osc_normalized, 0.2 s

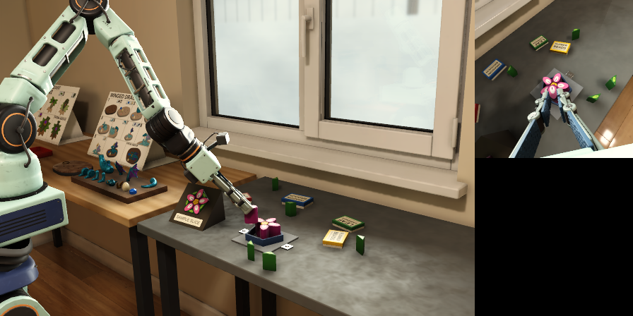R 456 -315 905, 51 -39 -77, -61 -79 0, 16. Base. Camera -398 -1093 1343, 71 66 -27, 67 -74 -4

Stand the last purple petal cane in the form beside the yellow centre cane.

[-0.003, -0.003, -0.020, -0.016, -0.012, -0.001, 0.98, 0.000, 0.000, 0.000]
